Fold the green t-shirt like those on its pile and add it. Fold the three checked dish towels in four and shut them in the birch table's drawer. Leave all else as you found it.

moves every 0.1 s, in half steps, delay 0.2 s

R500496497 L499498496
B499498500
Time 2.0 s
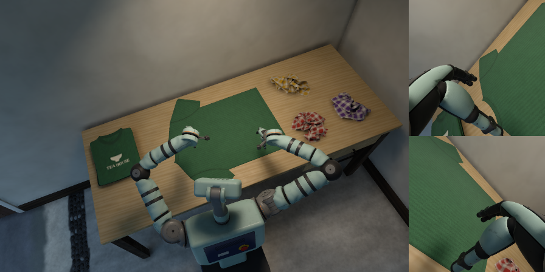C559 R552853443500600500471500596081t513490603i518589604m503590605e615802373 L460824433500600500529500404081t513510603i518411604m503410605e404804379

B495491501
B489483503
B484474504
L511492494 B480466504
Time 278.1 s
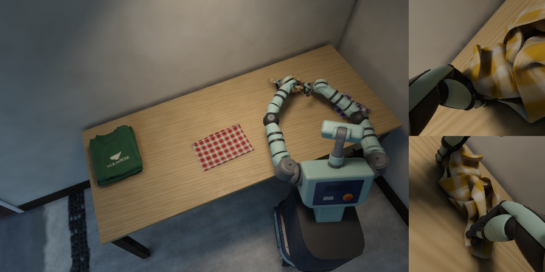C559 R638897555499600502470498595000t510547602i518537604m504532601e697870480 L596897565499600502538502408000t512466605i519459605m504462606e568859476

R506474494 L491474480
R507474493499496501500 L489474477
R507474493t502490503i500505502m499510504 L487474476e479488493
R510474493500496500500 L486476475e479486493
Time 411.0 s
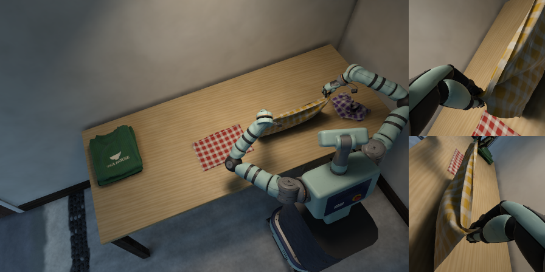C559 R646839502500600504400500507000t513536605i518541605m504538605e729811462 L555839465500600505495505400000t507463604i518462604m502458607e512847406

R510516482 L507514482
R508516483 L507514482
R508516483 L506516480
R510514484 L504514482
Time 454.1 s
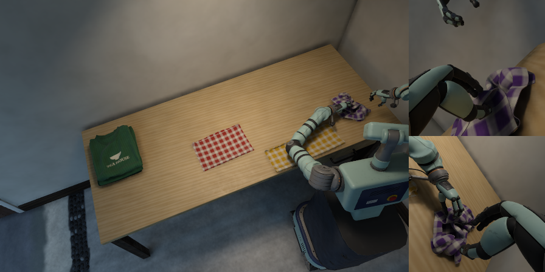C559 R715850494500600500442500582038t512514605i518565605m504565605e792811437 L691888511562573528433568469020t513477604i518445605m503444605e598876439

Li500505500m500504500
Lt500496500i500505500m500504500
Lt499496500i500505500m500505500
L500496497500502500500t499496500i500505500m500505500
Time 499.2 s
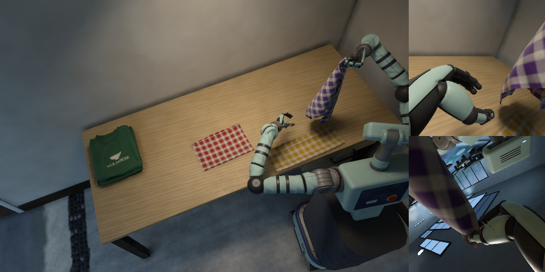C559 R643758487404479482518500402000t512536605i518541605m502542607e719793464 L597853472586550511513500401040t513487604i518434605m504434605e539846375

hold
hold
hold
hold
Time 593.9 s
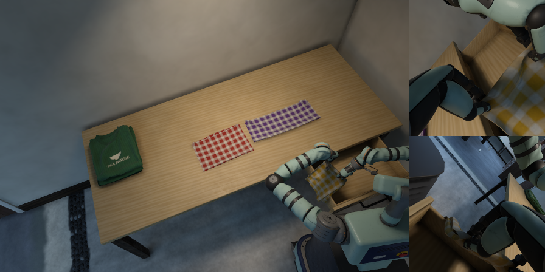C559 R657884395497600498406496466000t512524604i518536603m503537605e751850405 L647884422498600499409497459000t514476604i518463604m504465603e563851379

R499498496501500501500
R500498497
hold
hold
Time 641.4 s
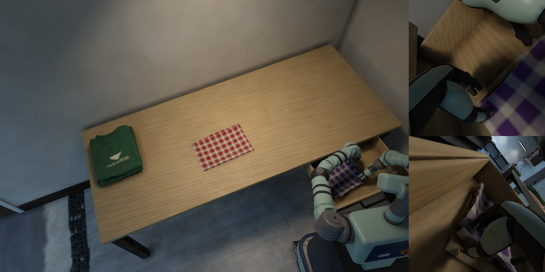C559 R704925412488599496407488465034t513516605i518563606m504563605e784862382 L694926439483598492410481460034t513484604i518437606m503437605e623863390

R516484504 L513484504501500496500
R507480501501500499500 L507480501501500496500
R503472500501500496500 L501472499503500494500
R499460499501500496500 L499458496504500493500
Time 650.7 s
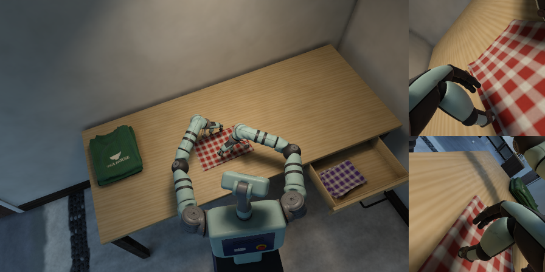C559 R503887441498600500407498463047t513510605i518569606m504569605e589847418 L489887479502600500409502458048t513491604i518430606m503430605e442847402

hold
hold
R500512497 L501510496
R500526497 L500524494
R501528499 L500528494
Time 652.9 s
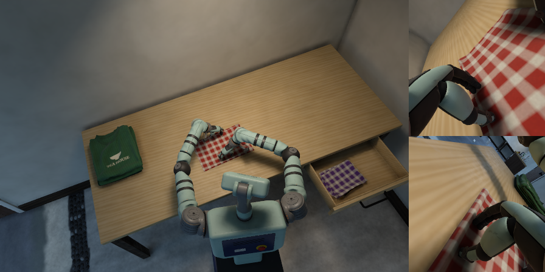C559 R503897441499600500407499463043t512510605i518566606m504566605e588853417 L489897479501600501409502458044t512490605i518433606m503433606e444852402

Ri500494500m500495500 Li500506500m500505500
Rt501500500i500493500m500495500 Li500506500m500505500
Ri500493500m500495500 Lt501495500i500506500m500505500
Ri500493500m500495500 Li500506500m500505500
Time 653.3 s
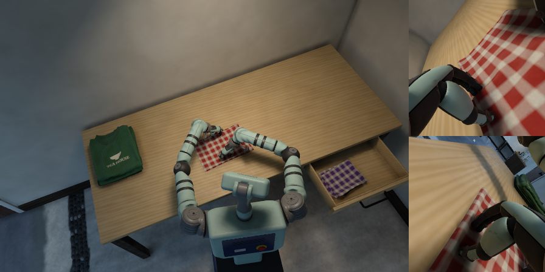C559 R503897441499600500407499463036t512511605i518560606m504560605e588853417 L489897479501600501409502458037t512489605i518440606m503439605e444852402

Ri500492499m500495500 L500506497t501494500i500507500m500505500
Ri500492499m500495500 Li500507500m500505500
Ri500493499m500495500 Lt501494500i500507499m500505500
Ri500494500m500495500 Lt501493500i500508499m500505500
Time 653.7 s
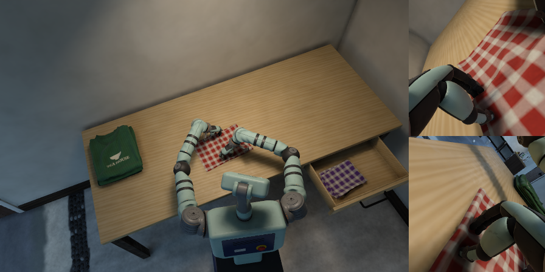C559 R503897441498600500407498463029t512510604i518551605m504553605e588853417 L489897479501600501409502458028t512487605i518447606m503447605e444852402

Ri500495500m500495500 Li500507499m500505500
Ri500495500m500495500 Lt501492500i500506500m500505500
Ri500494500m500495500 Lt501492499i500505500m500505500
Ri500494499m500495500 Lt501497499i500506499m500505500
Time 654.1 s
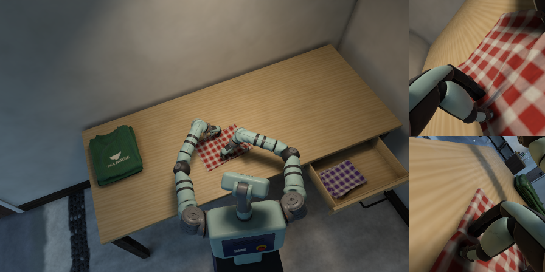C559 R503897441498600500407498463023t512510605i518545606m504547605e588853417 L489897479501600501409501458019t512485605i518454606m503453605e444852402

Ri500494499m500495500 Li500506498m500505500
Ri500495499m500495500 Lt500499500i500505499m500505500
Rm500495500 Lm500504500
Rt501512499i499496498m500498499 Lt500497500i500501500
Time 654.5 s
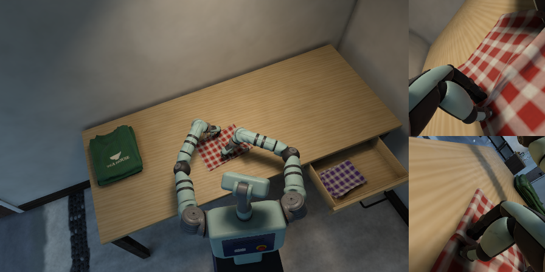C559 R503897441498600500407498463017t512511604i518540605m504541605e588853417 L489897479501600501409502458012t512484604i518460605m503458605e444852402

Rt502525495i498490495m500495497 Lt501485497i499505497m500503498
Rt503535490i497484491m501492495 Lt502473492i498513493m501507496
Rt503531489i497485491m501492495 Lt504466487i497517490m501509494
Rt503529490i497485491m501492496 Lt504469488m501508495
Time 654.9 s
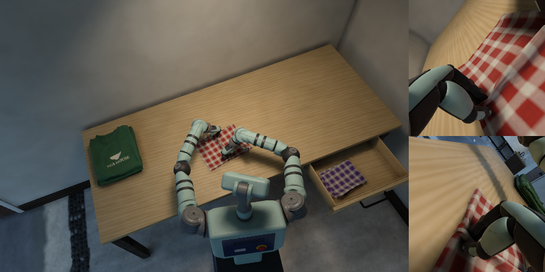C559 R503897441499600500407499463002t512521603i517535603m503537603e588853417 L489897479501600501409501458005t512479604i517462604m504461604e444852402

Rt504529489m502492496
Rt504530488 Lt504470488i497518490m501509496
Rm501491495 Lm502509496
Lt504470488i497519489m502510496
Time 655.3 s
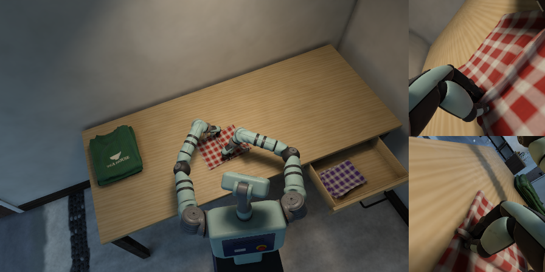C559 R503897441498600500407498463000t512523604i517535603m503536604e588853417 L489897479501600501409502458001t512476604i518462604m503462604e444852401

Rt505530488 Lt504468487
Rt505531487
Li497518489m501509494
Lt504467486
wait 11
R501494499 L499496499
R501484499 L499486499
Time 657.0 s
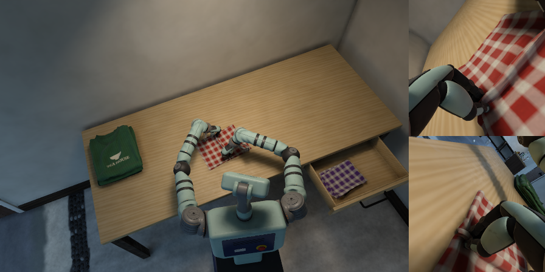C559 R503897441498600500407498463000t512523604i517535603m504536604e588853417 L489897479502600501409502458001t512476604i518462604m504463605e444852401

R500474500 L500476497
R500470497 L500470494
R500468494 L500466494
R501466496 L500466494
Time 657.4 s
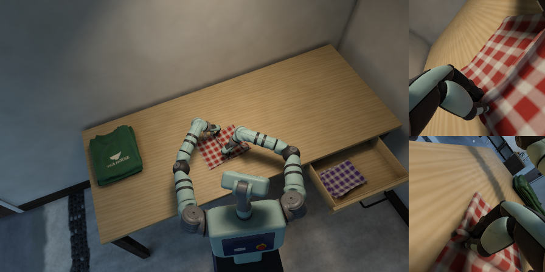C559 R503893442498600499407498463000t512524604i517535603m504536604e588851418 L489893479502600501409502458001t512476604i518462604m504462605e442851402

R501466499 L501466496
R501468499 L500466497
R500466497 L499466496
R501464496 L500464497
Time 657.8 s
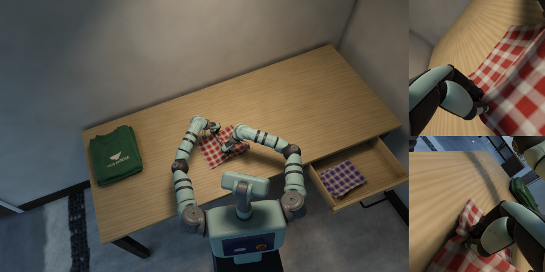C559 R503886442498600500407498463000t512524604i517535603m504536604e589847418 L489886479502600501409502458001t512475604i518462604m504462605e442847402

R500460494 L501460496
R500458494500502500500 L500458494500502500500
R500456494 L500454494
R500452494500502500500e497468503 L500452492500502500500
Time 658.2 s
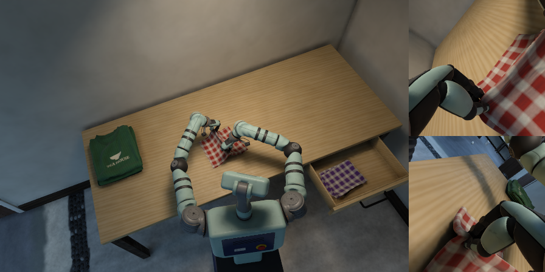C559 R503878441498600500407498463000t511524604i517535603m504536604e589843419 L489878479502600501409502459001t512475604i518462604m504462605e441843403

R499450493500502500500 L500450492
R497448489 L500448492500502500500
R497452489500502500500 L500452489500504500500e504470504
R497456489 L500454489t504468486
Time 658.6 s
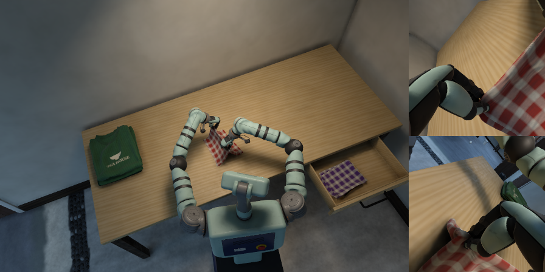C559 R503868440498600500406498465000t511524604i517535603m504536604e589835419 L489868478502600501408502460001t512475604i518462604m504462605e441838403

R494460486500504500500 L500458486500502500500
R493464482500504500500 L500464483500504500500
R493466476500504500500 L498466479500506500500
R493466470499506501500 L497466472500506500500
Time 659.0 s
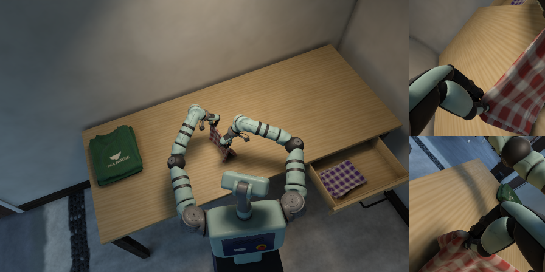C559 R501858437498600500405498467000t511524604i517535603m504536604e589830419 L489858475502600501407502463001t512475604i518462604m504462605e439833403

R491470466499506501500 L497470466500506500500
R490474462500506500500 L497474463
R488480460 L495482462500504500500
R488488460500504500500 L494486460499506499500
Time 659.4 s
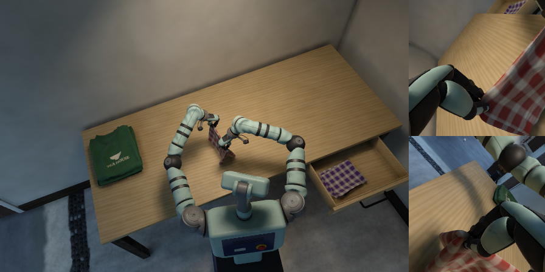C559 R500853430498600500404498471000t511524604i517535603m504536604e590826419 L488853469501600501406502466001t512475604i518462604m504462605e433832401

R487492459 L494492460
R488494458500502500500 L493496459500502500500
R488494455 L491496455500502500500
R487494453500502500500 L490496453499504501500
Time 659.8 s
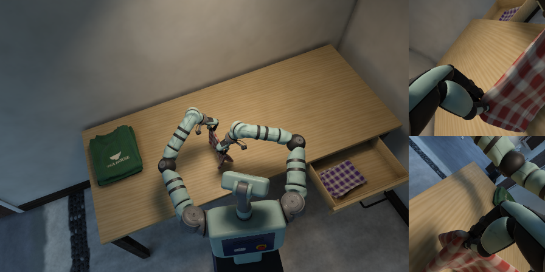C559 R497852422498600500404498474000t511524604i517535603m504536604e589824419 L487851461502600501405502468001t512475604i518462604m504462605e426832397

R485496449 L490494451
R487496448499502501500 L490496448499502499500
R487496445 L488496446499502499500
R487498448499502499500 L487496451
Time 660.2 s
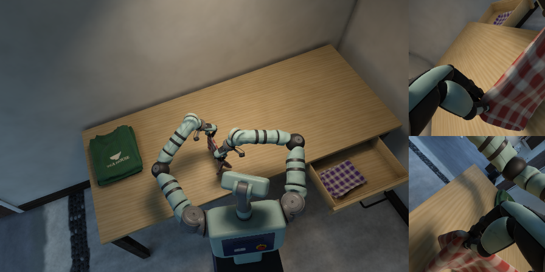C559 R494851411498600500403498475000t511524604i517535603m504536604e588821419 L484851450502600501405502470001t512475604i518462604m504462605e418833392

R493498468 L493498468
L498498487
hold
L503498500500502500500
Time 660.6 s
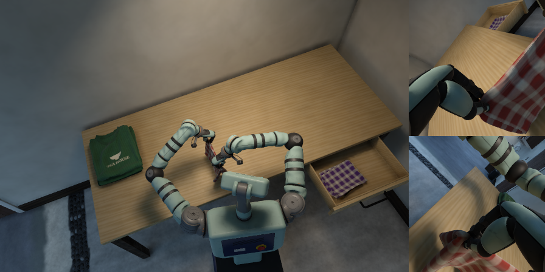C559 R492851404499600499403499476000t511524604i517535603m504536604e586819419 L482851443502600501404502471001t512475604i518462604m504462605e413833388

R501496499
hold
hold
hold
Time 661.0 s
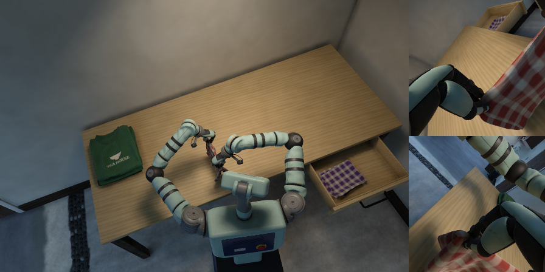C559 R492851404499600499403498476000t511524604i517535603m504536604e586819419 L482851443502600501404502471001t512475604i518462604m504462605e413834388

L501496499
L503496500
hold
L501496499
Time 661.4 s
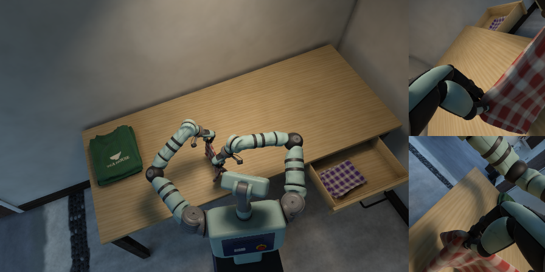C559 R492851404499600499403498476000t511524604i517535603m504536604e586819419 L482851443502600501404502471001t512475604i518462604m504462605e413834388

hold
hold
hold
hold
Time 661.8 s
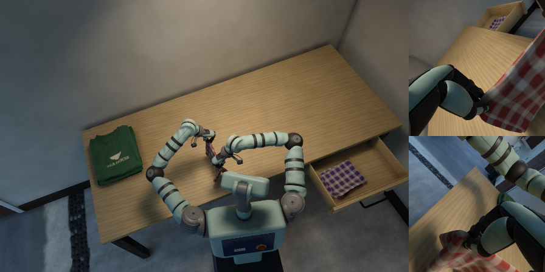C559 R492851404499600499403498476000t511524604i517535603m504536604e586819419 L482851443502600501404502471001t512475604i518462604m504462605e413833389

hold
hold
hold
hold
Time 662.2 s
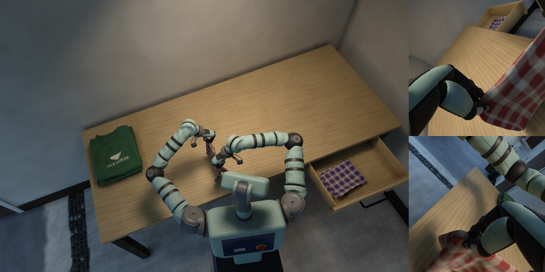C559 R492851404499600499403498476000t511524604i517535603m504536604e586819419 L482851444502600501404502471001t512475604i518462604m504462605e413833389

hold
hold
hold
hold
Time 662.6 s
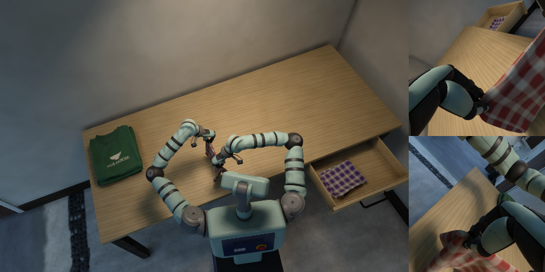C559 R492851404499600499403498476000t511524604i517535603m504536604e586819419 L482851444502600501404502471001t512475604i518462604m504462605e413833389

hold
B499496500
B495488501
R506496497501502501500 B491479502
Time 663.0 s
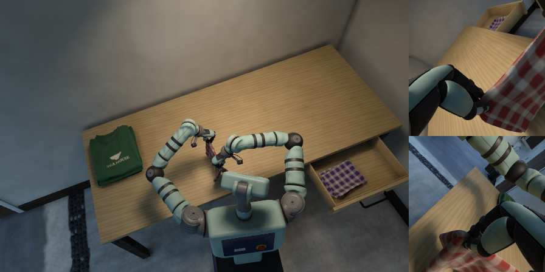C559 R492851404499600499403499476000t511524604i517535603m504536604e586819419 L482851444502600501404502471001t512475604i518462604m504462605e414833388

B488469502
B485460502
B482453503
B479447504
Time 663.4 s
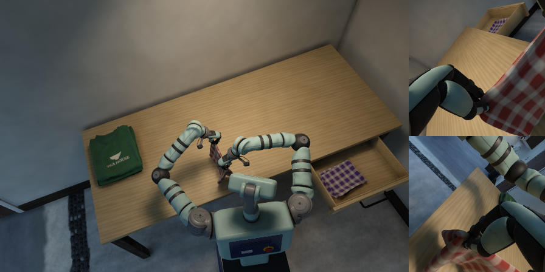C559 R505851401498600500403498476000t511524604i517535603m504536604e600819416 L495851440502600501404502471001t512475604i518462604m504462605e427833385

B478442504
B477440504
B476438504
B476438504
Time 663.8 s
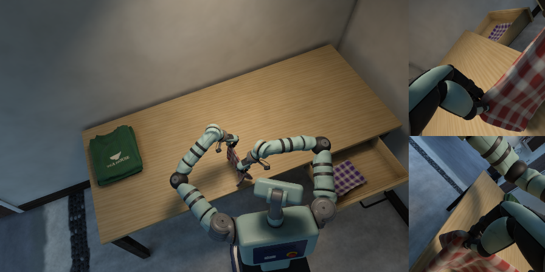C559 R530851394498600500403498475000t511524604i517535603m504536604e624819410 L520851433502600501405502470001t512475604i518462604m504462605e451833377

R503498497 B476440504
B478443504
B480448503
B482454503
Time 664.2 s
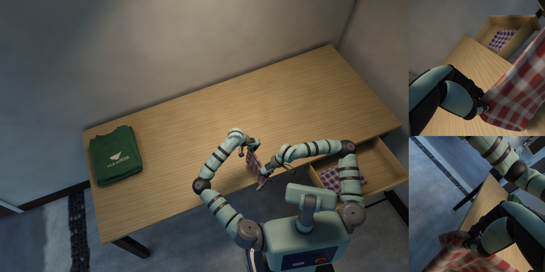C559 R557851387498600500404498474000t511524604i517535603m504536604e650819404 L546851426502600501405502469001t512475604i518462604m504462605e478834369

B485462503
B488470502
B492479501
B496489501
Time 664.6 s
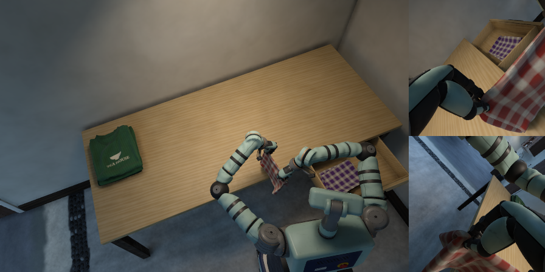C559 R575851383498600500404498473000t511524604i517535603m504536604e667819401 L564851422501600501405502468001t512475604i518462604m504462605e496834364

B499494500
B500488500
B499476500
B499463500
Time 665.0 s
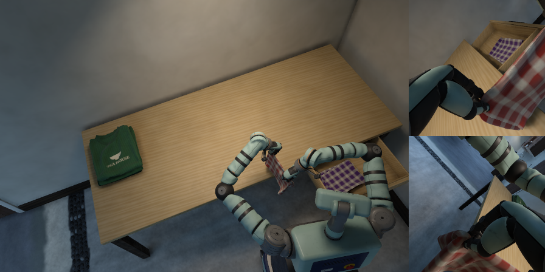C559 R578851383499600500404499473000t511524604i517535603m504536604e673819401 L567851422503600501405503468001t512475604i518462604m504462605e501834364

B498452500
B498444500
B498440500
B498438500
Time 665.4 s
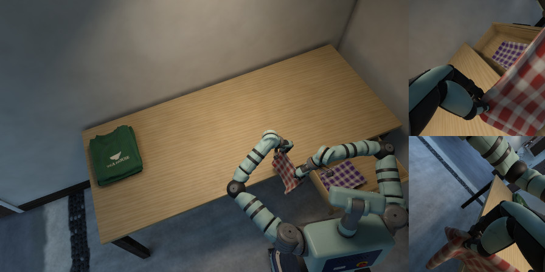C559 R599851385498600500404498473000t511524604i517535603m504536604e693819403 L588851424502600501405502468001t512475604i518462604m504462605e521833367

B498439500
B498444500
B499451500
B499460500
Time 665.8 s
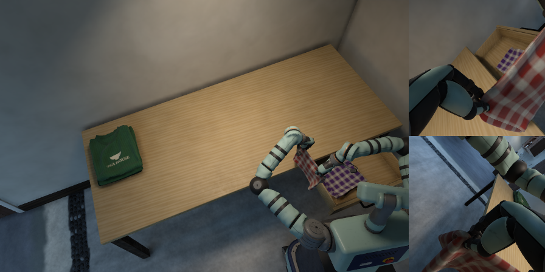C559 R625851389498600499404498473000t511524604i517535603m504536604e718819407 L614851427502600501405502468001t512475604i518462604m504462605e547833369

B499472500
B499485500
hold
hold
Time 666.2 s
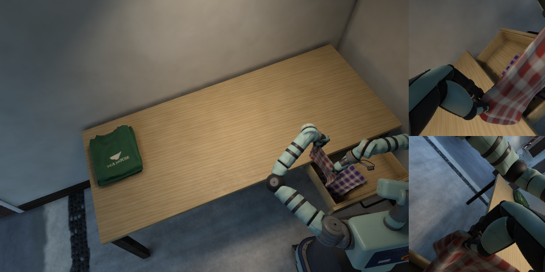C559 R639851391498600499404498473000t511524604i517535603m504536604e731819408 L628851429501600501405501468001t512475604i518462604m504462605e560834371

hold
hold
hold
hold
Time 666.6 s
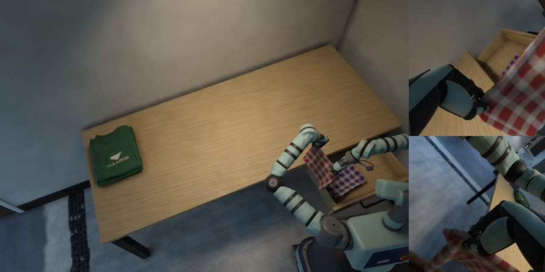C559 R637851390498600500404498473000t511524604i517535603m504536604e731819408 L626851429502600501405502468001t512475604i518462604m504462605e560833371

hold
hold
hold
hold
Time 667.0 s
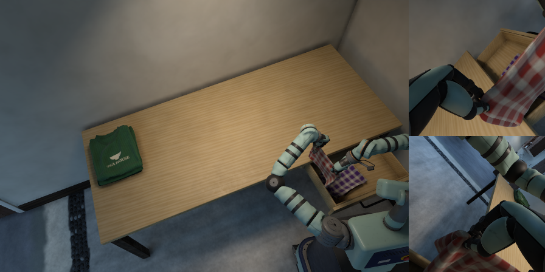C559 R638851390498600500404498473000t511524604i517535603m504536604e731819408 L627851429502600501405502468001t512475604i518462604m504462605e560833371

hold
hold
hold
hold
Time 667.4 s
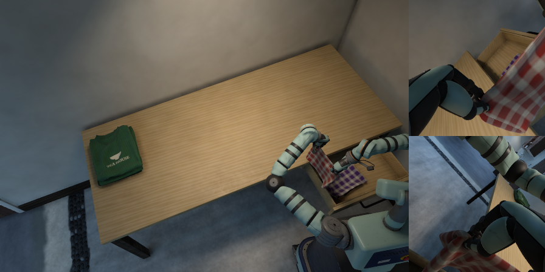C559 R638851390498600500404498473000t511524604i517535603m504536604e731819408 L627851429502600501405502468001t512475604i518462604m504462605e560833371

hold
hold
hold
hold
